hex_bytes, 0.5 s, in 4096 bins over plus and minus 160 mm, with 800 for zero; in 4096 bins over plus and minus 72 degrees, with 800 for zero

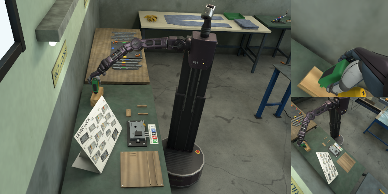R -319 1088 1674, 1 100 0, -100 1 3, 62, tips 13 2 105, 18 76 105, 4 77 105, -11 77 102, -23 77 91. Base. Camera 1270, 4 58 81, 100 -7 0

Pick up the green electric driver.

8007F68037F97F78006C280185F8017FF7938008017888018017878007FC7A2810800800800
